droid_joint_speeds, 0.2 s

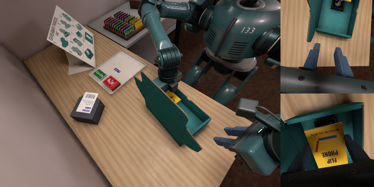R joints 115 13 -108 80 -64 84 -23, 491 -29 112, 0 0 -100, -99 11 0, 69. L joints 106 33 -73 52 111 -111 -66, 553 221 253, -5 -41 -91, -99 12 0, 30. Torso joints 245. Base. Camera 746 175 617, -29 -48 -83, -74 66 -12

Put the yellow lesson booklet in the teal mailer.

[-0.24, 0.02, -0.13, 0.15, -0.21, -0.29, 0.10, 0.46, 0.00, 0.00, 0.00, 0.00, 0.00, 0.00, 0.00, 0.72, 0.000, 0.000, 0.000, 0.00]
